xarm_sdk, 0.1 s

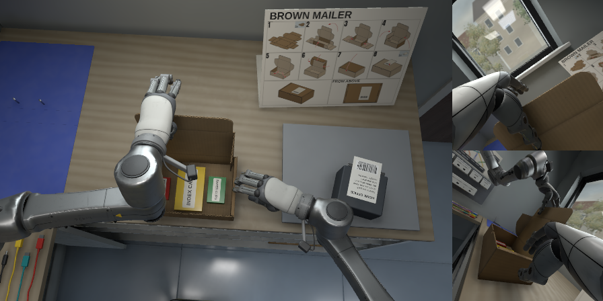R 589 -157 949, 22 62 -75, 34 68 65, 40, tips 14 22 134, 25 78 136, 7 79 135, -11 79 131. L 726 22 1143, 50 -3 -87, -87 -2 -50, 104, tips 9 10 133, 25 -110 136, 6 -113 136, -11 -113 132. Base. Camera 378 -117 1882, 33 2 -94, 6 -100 0
right.set_servo_cartesian([589.0, -157.0, 949.3, 139.1, -3.4, 156.4])
right.set_gripper_position(329)
right.move_thumb(13.9, 22.3, 134.0)
right.move_index(24.6, 78.4, 135.6)
right.move_middle(6.7, 78.9, 135.2)
right.move_ring(-10.9, 79.1, 131.5)
left.set_servo_cartesian([726.0, 22.1, 1143.4, -150.1, -1.9, -89.9])
left.set_gripper_position(850)
left.move_thumb(8.7, 10.3, 132.9)
left.move_index(24.6, -110.0, 135.6)
left.move_middle(6.5, -112.8, 135.6)
left.move_ring(-11.3, -113.0, 131.5)
base.move(0.0, 0.0, 0.0)

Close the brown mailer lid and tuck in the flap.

right.set_servo_cartesian([586.4, -152.3, 935.0, 138.1, -0.5, 157.7])
right.set_gripper_position(327)
right.move_thumb(14.2, 22.5, 134.0)
right.move_index(24.7, 78.4, 135.6)
right.move_ring(-10.9, 78.3, 130.7)
left.set_servo_cartesian([728.6, -12.4, 1111.5, -149.9, -0.4, -89.9])
left.set_gripper_position(849)
left.move_thumb(8.8, 10.4, 133.2)
left.move_index(24.8, -112.3, 134.8)
left.move_middle(6.5, -112.9, 135.6)
left.move_ring(-11.3, -113.2, 131.5)
